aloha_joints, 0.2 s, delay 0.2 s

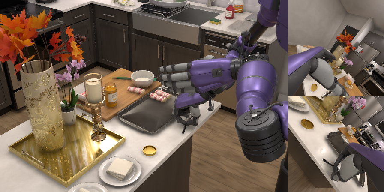R joints 7 38 -50 124 -10 -101 80, 490 -348 11, -8 -13 -99, 86 -51 0, 0, tips 30 70 195, 32 95 197, 11 76 122, -18 71 109, -37 69 98. L joints 74 17 -101 133 -7 -90 166, 579 -163 461, 38 -86 -35, -92 -40 -2, 168, tips 26 18 216, 37 -182 218, 7 -183 219, -22 -184 213, -49 -181 180. Torso joints 778. Camera 925 1186 1149, -11 -85 -52, -99 14 -1
[1.291, 0.297, -1.755, 2.322, -0.115, -1.570, 2.902, 1.00, 0.026, 0.018, 0.216, 0.037, -0.182, 0.218, 0.007, -0.183, 0.219, -0.022, -0.184, 0.213, -0.049, -0.181, 0.180, 0.122, 0.655, -0.873, 2.156, -0.169, -1.764, 1.389, 0.00, 0.030, 0.070, 0.195, 0.032, 0.095, 0.197, 0.011, 0.076, 0.122, -0.018, 0.071, 0.109, -0.037, 0.069, 0.098, 0.778]

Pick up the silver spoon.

[1.291, 0.297, -1.755, 2.322, -0.115, -1.570, 2.902, 1.00, 0.026, 0.018, 0.216, 0.037, -0.182, 0.218, 0.007, -0.183, 0.219, -0.022, -0.184, 0.213, -0.049, -0.181, 0.180, 0.126, 0.656, -0.867, 2.172, -0.164, -1.781, 1.380, 0.00, 0.030, 0.071, 0.194, 0.031, 0.093, 0.197, 0.011, 0.076, 0.122, -0.018, 0.071, 0.109, -0.036, 0.069, 0.098, 0.778]
